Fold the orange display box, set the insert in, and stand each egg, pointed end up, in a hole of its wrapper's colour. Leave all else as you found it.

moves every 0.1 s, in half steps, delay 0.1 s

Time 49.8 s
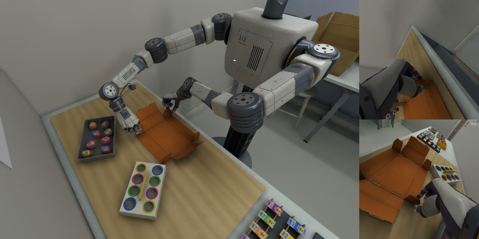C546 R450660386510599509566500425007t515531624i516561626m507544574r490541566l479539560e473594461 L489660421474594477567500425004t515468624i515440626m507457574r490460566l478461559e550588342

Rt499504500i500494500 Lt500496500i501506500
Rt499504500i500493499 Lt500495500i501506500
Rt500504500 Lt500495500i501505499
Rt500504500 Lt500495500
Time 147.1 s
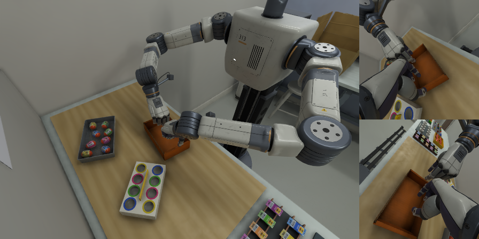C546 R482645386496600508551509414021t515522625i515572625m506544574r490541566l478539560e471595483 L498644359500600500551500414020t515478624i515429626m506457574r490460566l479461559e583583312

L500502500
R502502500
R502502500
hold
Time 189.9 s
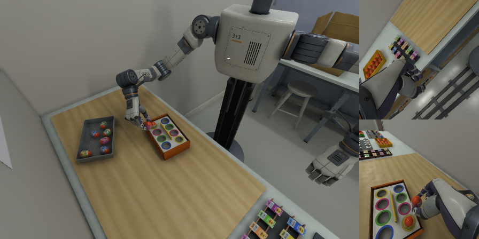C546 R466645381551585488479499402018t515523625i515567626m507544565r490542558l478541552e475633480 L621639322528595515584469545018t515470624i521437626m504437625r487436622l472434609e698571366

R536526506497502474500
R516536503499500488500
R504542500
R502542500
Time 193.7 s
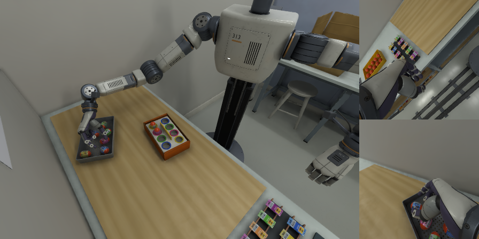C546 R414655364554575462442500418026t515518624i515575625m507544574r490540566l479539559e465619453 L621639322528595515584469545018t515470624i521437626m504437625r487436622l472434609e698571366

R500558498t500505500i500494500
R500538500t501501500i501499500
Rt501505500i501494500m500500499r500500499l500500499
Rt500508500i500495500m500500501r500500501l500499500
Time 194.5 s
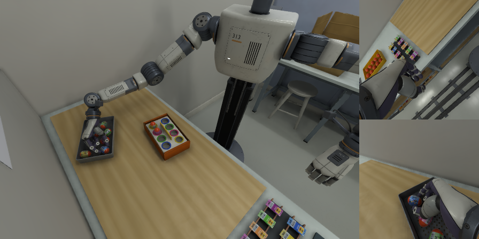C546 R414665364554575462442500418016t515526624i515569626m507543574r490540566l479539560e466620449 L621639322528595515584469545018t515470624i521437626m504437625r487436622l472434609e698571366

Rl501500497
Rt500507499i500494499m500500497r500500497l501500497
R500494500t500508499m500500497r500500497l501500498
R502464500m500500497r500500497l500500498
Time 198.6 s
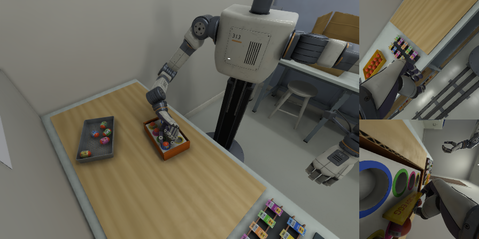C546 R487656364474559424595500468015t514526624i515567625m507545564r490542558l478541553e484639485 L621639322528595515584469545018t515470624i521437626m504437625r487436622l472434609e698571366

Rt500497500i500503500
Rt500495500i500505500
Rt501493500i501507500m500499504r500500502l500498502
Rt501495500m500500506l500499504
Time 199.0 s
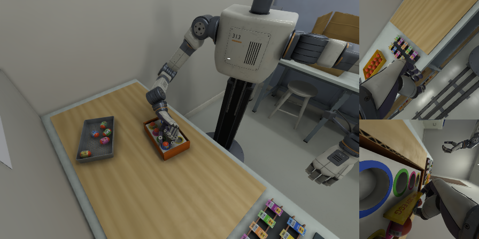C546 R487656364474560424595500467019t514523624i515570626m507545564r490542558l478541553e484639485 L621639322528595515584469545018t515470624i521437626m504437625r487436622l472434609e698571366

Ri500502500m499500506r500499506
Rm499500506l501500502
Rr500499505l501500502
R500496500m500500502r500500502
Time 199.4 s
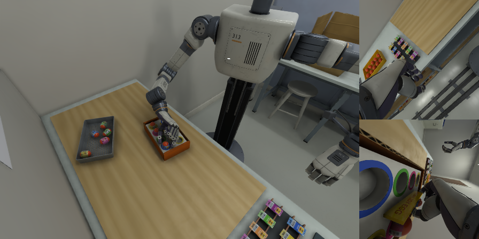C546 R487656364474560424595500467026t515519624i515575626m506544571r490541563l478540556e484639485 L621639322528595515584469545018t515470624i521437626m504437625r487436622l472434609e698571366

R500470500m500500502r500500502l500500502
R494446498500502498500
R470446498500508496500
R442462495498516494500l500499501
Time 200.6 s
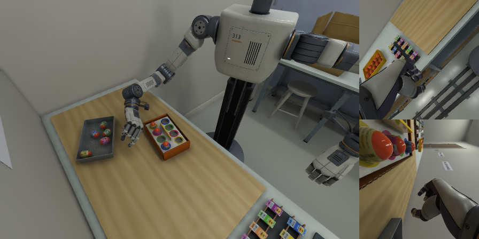C546 R442648360452561437568481430026t515519624i515575626m506544574r490540566l479539559e480637479 L621639322528595515584469545018t515470624i521437626m504437625r487436622l472434609e698571366

R373510487493540486500
R373510487493540486500
R383510489493536488500
R395508490493532490500
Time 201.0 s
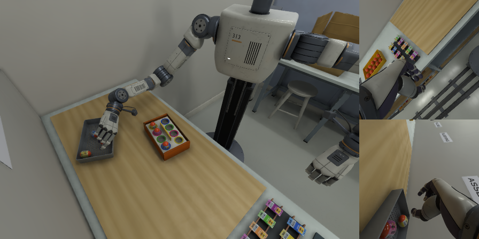C546 R415651358442564449544471415026t515519624i515575626m506544574r490540566l479539559e477635468 L621639322528595515584469545018t515470624i521437626m504437625r487436622l472434609e698571366

R427506492496524494500
R458504494498514496500
R484502497
R496500500500502500500
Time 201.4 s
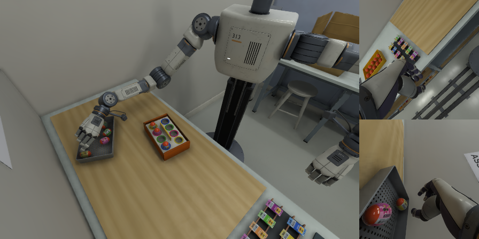C546 R398652357438566457527466410026t515518624i515575626m506544574r490540566l479539559e474632459 L621639322528595515584469545018t515470624i521437626m504437625r487436622l472434609e698571366

hold
R500500500
R500502498
R500516498
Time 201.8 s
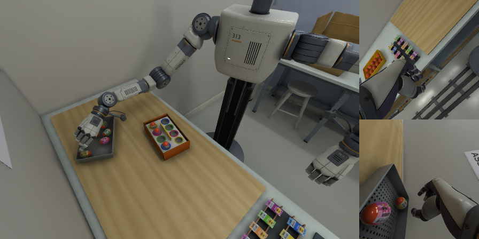C546 R398652357438566457526466410026t515518624i515575626m506544574r490540566l479539559e474632459 L621639322528595515584469545018t515470624i521437626m504437625r487436622l472434609e698571366

R498532498
R498542498
R498542498
R498542500
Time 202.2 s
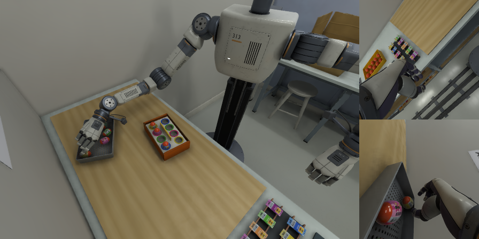C546 R397659357438566457526466410026t515519624i515575626m506544574r490540566l479539559e475632458 L621639322528595515584469545018t515470624i521437626m504437625r487436622l472434609e698571366

R498538500t500506500i500494500
R500524500t500511500
Ri500493500
R500502500t500504500i500493499
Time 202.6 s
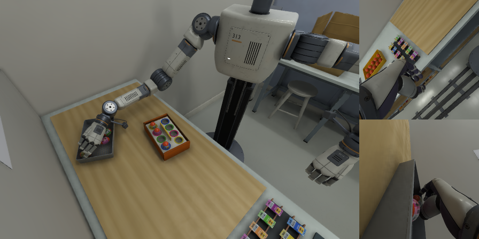C546 R397665357438565457526466410017t515525624i515571626m506544574r490540566l479539559e476633456 L621639322528595515584469545018t515470624i521437626m504437625r487436622l472434609e698571366

Rt500500499i500494499
Rt501505499i501490498m500500497r500500498l500500498
R500500500t501506498r500500497
Rt501508498m500500497l501500497
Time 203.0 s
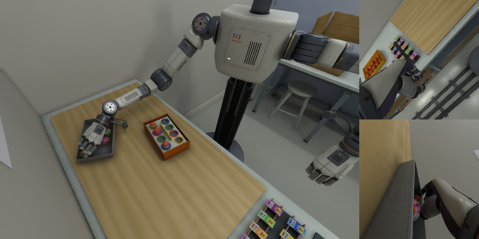C546 R397665356438565457526466410016t515525624i515569626m506544573r490540565l479539558e477633455 L621639322528595515584469545018t515470624i521437626m504437625r487436622l472434609e698571366

R500494500m500500497r500500497
R500464500m500500497r500500497l501501498e496500506
R504430500500498498500t501507499m500500497l500500498e491494515
R522418505503492490500m500500497r500500497l500500498
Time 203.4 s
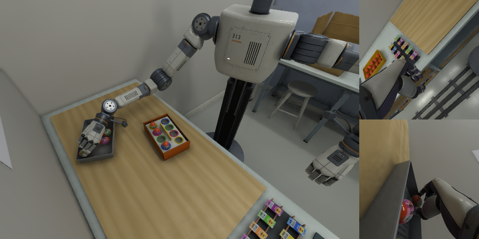C546 R397660356438566457526466410016t515525624i515568626m506544569r490540562l479540555e476633456 L621639322528595515584469545018t515470624i521437626m504437625r487436622l472434609e698571366

R549430509507482482500
R575446514510470469500m500500497r500501498l500501498
R595460517514462459500
R607466516515458455500
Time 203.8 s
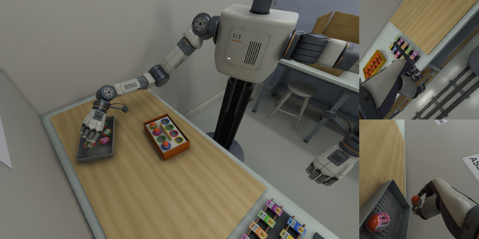C546 R410647358456577453534466412016t515525624i515568626m506544566r490541559l479540553e472631462 L621639322528595515584469545018t515470624i521437626m504437625r487436622l472434609e698571366

R611468516517456455500t500508498m500501499r500501499l500501499
R613474514521458455500
R615478511530460456500
R615484509536462460500
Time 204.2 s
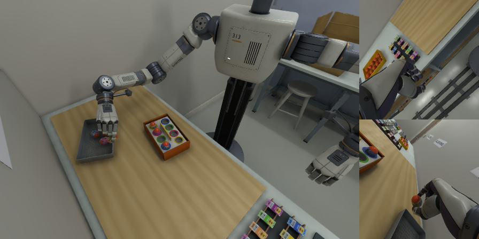C546 R434642362496591458547465419016t515525624i515568626m506545564r490542558l478541552e469627463 L621639322528595515584469545018t515470624i521437626m504437625r487436622l472434609e698571366

R615488509540462464500
R619492509542462464500
R619494507544464465500
R620500505548466471500
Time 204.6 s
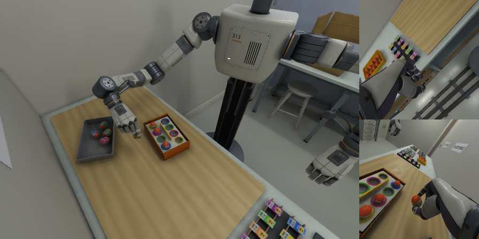C546 R459640365527596488560474425017t515525624i515568626m506545564r490542558l478541552e467623456 L621639322528595515584469545018t515470624i521437626m504437625r487436622l472434609e698571366

R620508503551470475500
R620514503553472479500e517490443
R618516505553472481500e505478450
R605520506549476485500e501474454
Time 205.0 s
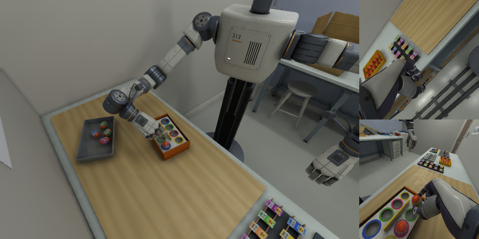C546 R485642368540586530573490432017t515525624i515568626m506545564r490542558l478541552e470622444 L621639322528595515584469545018t515470624i521437626m504437625r487436622l472434609e698571366

R582528505539482488500e512488459
R550534503524490493500e516502473
R522540501510496495500
R506542500
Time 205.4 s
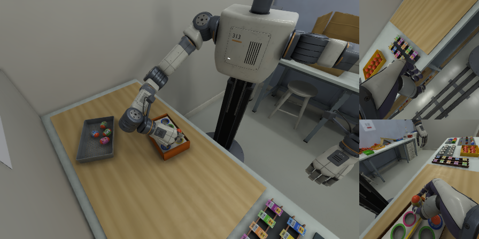C546 R500647370541573555580500440017t515525624i515568626m506545564r490542558l478541552e472619436 L621639322528595515584469545018t515470624i521437626m504437625r487436622l472434609e698571366

R502542500500500500500
R500526500
R500510500
hold
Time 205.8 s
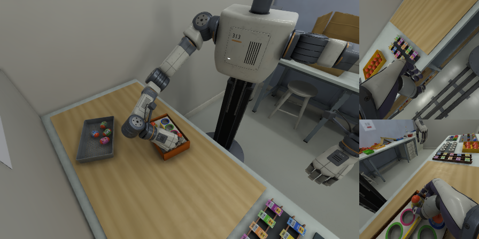C546 R500654370541573555580500440017t515525624i515568626m506545564r490542558l478541552e474621435 L621639322528595515584469545018t515470624i521437626m504437625r487436622l472434609e698571366

hold
Rt500504499i501496499
Rt499500500i500499500
Rt500498500i500502500
Rt500496500i500504500
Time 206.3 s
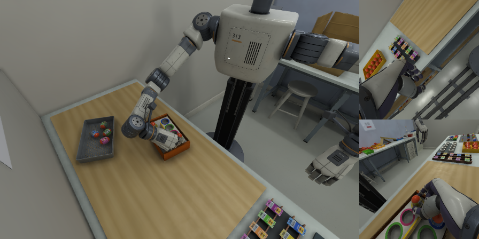C546 R500654370541573555580500440018t514524624i515569626m506545564r490542558l478541552e474621435 L621639322528595515584469545018t515470624i521437626m504437625r487436622l472434609e698571366

Rt501494500i500507500m500499502r500500502l500500502
Rt501496500i500505500m500499505r500499504
Rm500499507l501498505
Rm500500506r500500504
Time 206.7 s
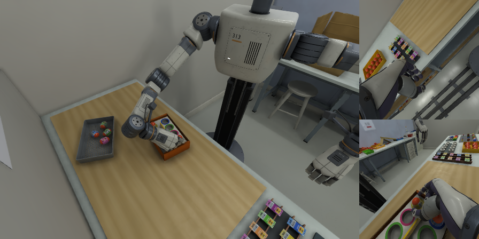C546 R500654370541573555580500440026t515519624i515575626m506544568r490541561l478541554e474621435 L621639322528595515584469545018t515470624i521437626m504437625r487436622l472434609e698571366

R500488500m500500505r500501503l500500503
R500466500r500500502l500500502
R500450500m500500502r500500502l500500502e484484501
R500444500e476474501
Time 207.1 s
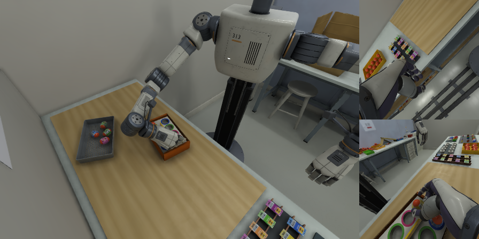C546 R500649370541573555580500440026t515519624i515576626m506543573r490541564l478540558e473620435 L621639322528595515584469545018t515470624i521437626m504437625r487436622l472434609e698571366

R500456500r500499501e478474501
R500478500r500499501
R500496500
hold
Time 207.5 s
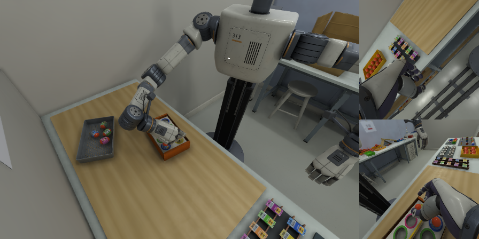C546 R500642370541573555580500440026t515519624i515576626m506543574r490540566l479539559e469616436 L621639322528595515584469545018t515470624i521437626m504437625r487436622l472434609e698571366

hold
R451504511492500508500
R401508520485500519500
R373510527481502525500
R375510527481500523500
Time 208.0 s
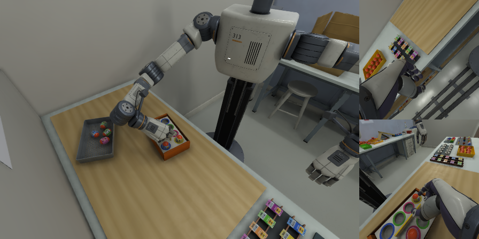C546 R487644372535579550580503440026t515519624i515576626m506543574r490540566l479539559e466614438 L622639322528595515584469545018t515470624i521437626m504437625r487436622l472434609e698571366

R375510527481500525500
R381510525481500525500
R379510525481500525500
R379512525481500525500
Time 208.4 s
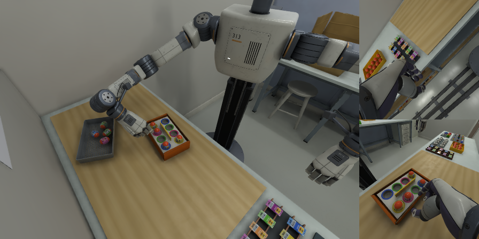C546 R461646377520590538578508438026t515519624i515576626m506543574r490540566l479539559e460608445 L621639322528595515584469545018t515470624i521437626m504437625r487436622l472434609e698571366

R377512525481502525500
R379512525481500525500e479468521
R379512527481500525500
R383510525481500523500
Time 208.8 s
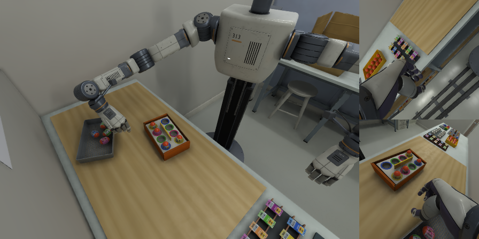C546 R434649382504597525576513437026t515519624i515576626m506543574r490540566l479539559e455602450 L621639322528595515584469545018t515470624i521437626m504437625r487436622l472434609e698571366

R391510522481500521500
R403510522485500521500
R433508516489500515500
R460504508493500510500
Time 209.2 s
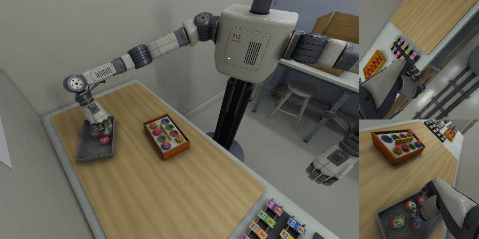C546 R412651387490599514574517434026t515519624i515576626m506543574r490540566l479539559e453597450 L621639322528595515584469545018t515470624i521437626m504437625r487436622l472434609e698571366

R484502501
hold
hold
hold
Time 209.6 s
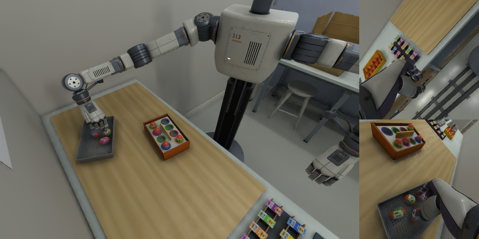C546 R409652387487599511573517434026t515519624i515576626m506543574r490540566l479539559e453596450 L621639322528595515584469545018t515470624i521437626m504437625r487436622l472434609e698571366

R502492498512524501500
R506482496524548501500
R506478496530558502500
R506480496530558502500
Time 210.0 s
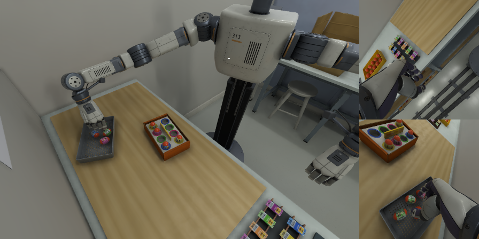C546 R410649387491596525557525422026t515519624i515576626m506543574r490540566l479539559e453596450 L621639322528595515584469545018t515470624i521437626m504437625r487436622l472434609e698571366

R506480496530560502500
R504480496530560502500
R504480498530560504500
R504480498530558504500
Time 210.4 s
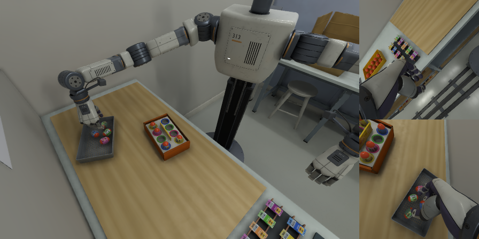C546 R411645387504588546521545413026t515519624i515576626m506543574r490540566l479539559e453594447 L621639322528595515584469545018t515470624i521437626m504437625r487436622l472434609e698571366

R504480498530558502500
R502482498530560502500
R502482500530558502500
R502482500528558504500
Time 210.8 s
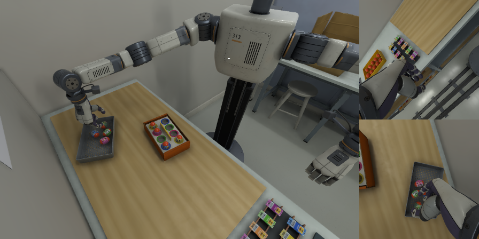C546 R412640387525577558484563424026t515519624i515576626m506543574r490540566l479539559e454590441 L621639322528595515584469545018t515470624i521437626m504437625r487436622l472434609e698571366

R500488500525558509500
R498498500521558515500
R496510500515558521500e495504512
R494518500512556527500
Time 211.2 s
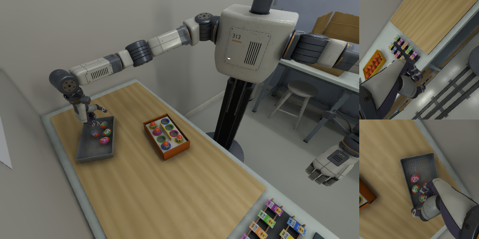C546 R413638387545570556452571449026t515519624i515576626m506543574r490540566l479539559e456586434 L621639322528595515584469545018t515470624i521437626m504437625r487436622l472434609e698571366

R494520500510556531500
R496520498510556531500
R496520498510558531500
R496520498510558531500
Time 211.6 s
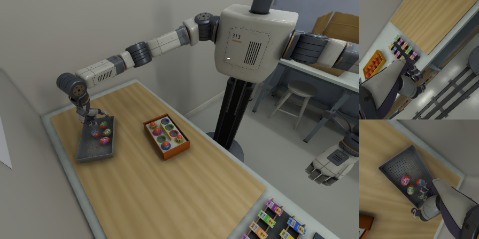C546 R412643387548577542422560480026t515519624i515576626m506543574r490540566l479539559e455590440 L621639322528595515584469545018t515470624i521437626m504437625r487436622l472434609e698571366

R496520498510558531500
R496520498510558531500
R496520496510558531500
R498520496510556531500
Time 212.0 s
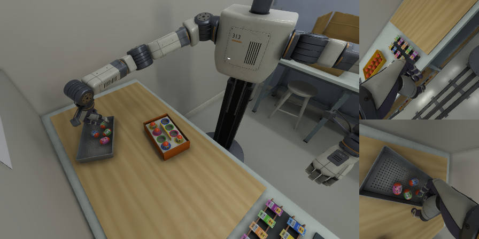C546 R411647386544585528410540519026t515519624i515576626m506543574r490540566l479539559e456593439 L621639322528595515584469545018t515470624i521437626m504437625r487436622l472434609e698571366

R500520496510552529500
R500516498509546525500
R498512498507532518500
R500506498503518510500
